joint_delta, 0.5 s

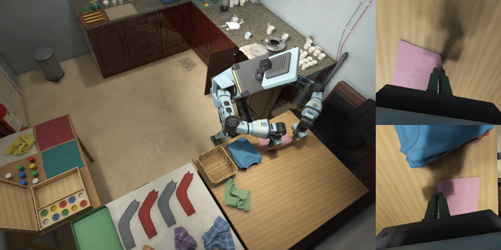R joints 132 27 -90 88 97 -94 -25, 564 -121 868, -1 0 -100, -100 6 1, 6. L joints 135 21 -99 82 100 -87 -33, 583 96 843, 0 1 -100, 100 -5 0, 5. Torso joints 279. Base. Camera 1056 -1060 2361, -50 27 -83, 44 90 3

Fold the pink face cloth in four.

R512507491574514513600502 L494524503532510489473498 T498
